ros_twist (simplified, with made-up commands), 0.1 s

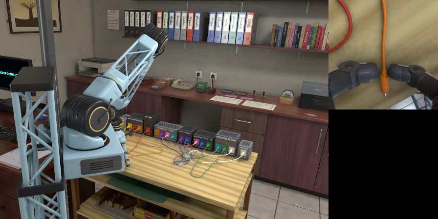R 241 420 804, 1 -8 -100, 7 -99 8, 12, tips 0 -18 157, 30 122 159, 0 16 160, -30 125 157. Base. Camera -5 -985 1565, 33 89 -31, 94 -34 4

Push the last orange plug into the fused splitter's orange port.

twist: {linear: {x: 0.000, y: 0.000, z: 0.000}, angular: {x: 0.00, y: 0.00, z: 0.00}}
gripper: {position: 0.005}
thumb: {thumb_x: 0.000, thumb_y: 0.040, thumb_z: -0.010}
index: {index_x: 0.000, index_y: 0.000, index_z: 0.000}
middle: {middle_x: 0.000, middle_y: -0.030, middle_z: 0.000}
ring: {ring_x: 0.000, ring_y: 0.000, ring_z: 0.000}
cmd_vel: {linear: {x: 0.000, y: 0.000}, angular: {z: 0.00}}
